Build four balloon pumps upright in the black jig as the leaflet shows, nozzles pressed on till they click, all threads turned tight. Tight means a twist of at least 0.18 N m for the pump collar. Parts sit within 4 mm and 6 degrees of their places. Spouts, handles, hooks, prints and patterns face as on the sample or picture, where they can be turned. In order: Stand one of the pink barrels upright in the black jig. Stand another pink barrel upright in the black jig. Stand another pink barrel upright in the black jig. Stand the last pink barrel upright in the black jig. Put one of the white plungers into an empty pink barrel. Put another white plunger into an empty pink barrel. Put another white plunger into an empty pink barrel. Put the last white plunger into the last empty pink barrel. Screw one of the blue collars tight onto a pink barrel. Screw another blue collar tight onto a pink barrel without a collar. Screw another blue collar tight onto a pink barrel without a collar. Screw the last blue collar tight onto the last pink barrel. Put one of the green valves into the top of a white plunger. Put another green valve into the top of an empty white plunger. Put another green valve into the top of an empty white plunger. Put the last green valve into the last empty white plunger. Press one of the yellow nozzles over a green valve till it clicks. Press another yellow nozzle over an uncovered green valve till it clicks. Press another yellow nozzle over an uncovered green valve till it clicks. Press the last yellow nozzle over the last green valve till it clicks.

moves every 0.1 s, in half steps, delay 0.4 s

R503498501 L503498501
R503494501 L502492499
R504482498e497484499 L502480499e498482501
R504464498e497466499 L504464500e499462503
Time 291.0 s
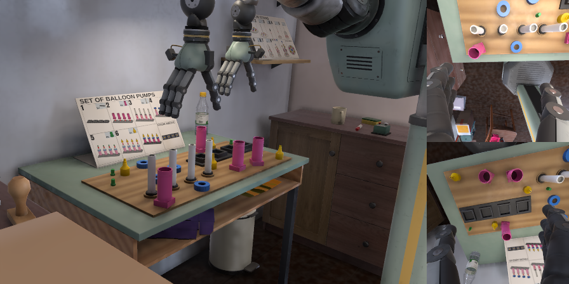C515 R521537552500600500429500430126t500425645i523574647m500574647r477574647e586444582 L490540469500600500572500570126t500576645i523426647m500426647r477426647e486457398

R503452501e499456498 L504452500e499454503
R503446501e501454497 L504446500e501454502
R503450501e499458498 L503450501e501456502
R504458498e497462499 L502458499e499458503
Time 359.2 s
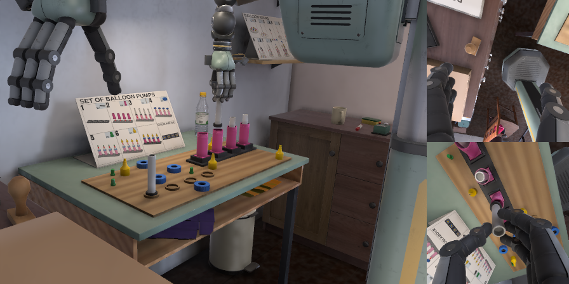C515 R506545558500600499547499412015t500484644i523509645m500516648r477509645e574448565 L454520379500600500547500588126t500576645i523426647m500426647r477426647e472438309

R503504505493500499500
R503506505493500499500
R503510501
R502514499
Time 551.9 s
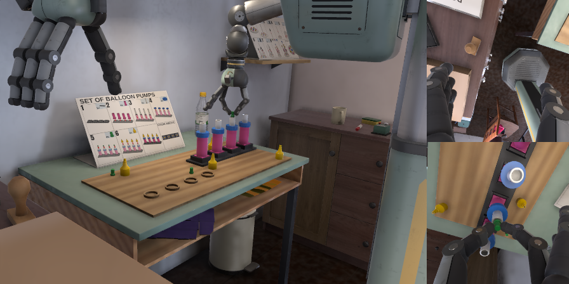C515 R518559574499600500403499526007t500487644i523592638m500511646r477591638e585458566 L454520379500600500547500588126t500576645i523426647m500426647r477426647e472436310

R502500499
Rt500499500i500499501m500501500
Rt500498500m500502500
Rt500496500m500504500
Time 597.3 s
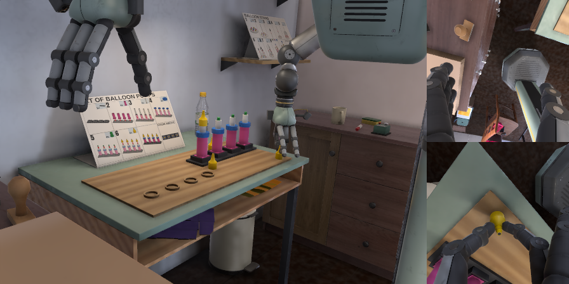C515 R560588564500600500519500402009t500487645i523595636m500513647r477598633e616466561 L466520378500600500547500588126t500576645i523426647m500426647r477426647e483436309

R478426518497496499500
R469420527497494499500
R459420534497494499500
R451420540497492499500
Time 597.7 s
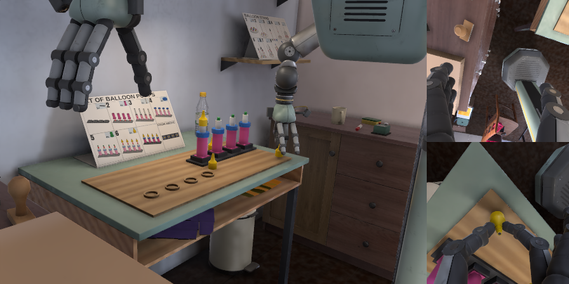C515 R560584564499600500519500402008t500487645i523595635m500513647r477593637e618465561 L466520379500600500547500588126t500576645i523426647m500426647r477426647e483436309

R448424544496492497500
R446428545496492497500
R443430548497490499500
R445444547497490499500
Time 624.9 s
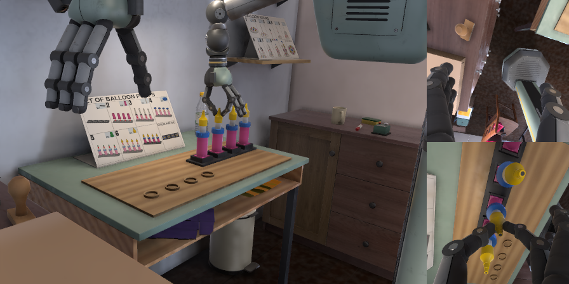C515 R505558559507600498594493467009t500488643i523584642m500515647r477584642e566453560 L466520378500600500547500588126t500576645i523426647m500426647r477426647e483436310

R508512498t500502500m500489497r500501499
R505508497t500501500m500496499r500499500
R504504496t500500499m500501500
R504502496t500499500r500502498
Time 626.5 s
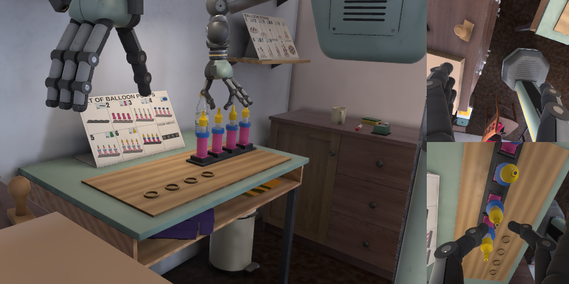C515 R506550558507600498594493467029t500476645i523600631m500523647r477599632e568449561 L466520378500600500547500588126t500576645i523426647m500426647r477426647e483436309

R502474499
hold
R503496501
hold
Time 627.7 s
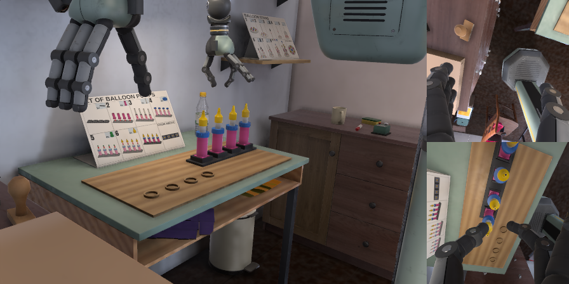C515 R506533558507600498594493467027t500477645i523601631m500521647r477602629e571439559 L466520378500600500547500588126t500576645i523426647m500426647r477426647e483436309

hold
hold
hold
hold
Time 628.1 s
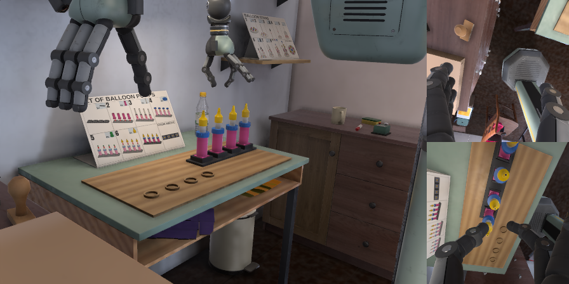C515 R506533558507600498594493467027t500477645i523601631m500521647r477602629e571439559 L466520378500600500547500588126t500576645i523426647m500426647r477426647e483436309

done
